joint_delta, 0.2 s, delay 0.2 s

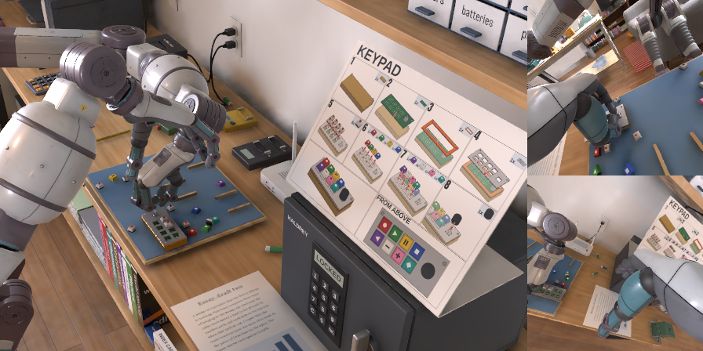R joints 12 78 68 122 88 -98 20, 498 -546 339, 0 0 -100, 100 0 0, 119, tips 21 -14 152, 30 130 154, 6 130 155. L joints 120 -6 -87 80 120 -87 -81, 521 -317 66, -1 1 -100, 97 24 -1, 0, tips 24 -47 133, 27 -70 135, 9 -54 88. Torso joints 277. Camera 243 -1536 1018, 34 75 -57, 92 -40 1

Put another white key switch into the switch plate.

R500500500500499500500500 L493645500683496520532500t500501500i500500500m499499504
